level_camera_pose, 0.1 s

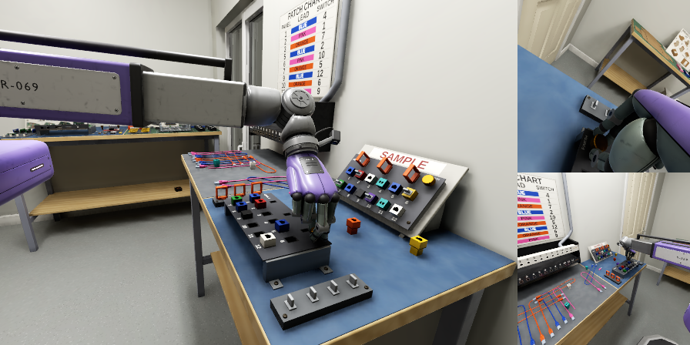R 106 223 384, 1 100 1, 21 1 -98, 12, tips 15 33 121, 23 61 123, 5 59 123, -8 28 65, -17 31 57. Base. Camera 285, 0 29 96, 100 -2 0
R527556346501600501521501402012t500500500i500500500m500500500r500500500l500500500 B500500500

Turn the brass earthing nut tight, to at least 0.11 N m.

R527556346500600501464501407000t504523490i497482494m501487494r500500499l500501501
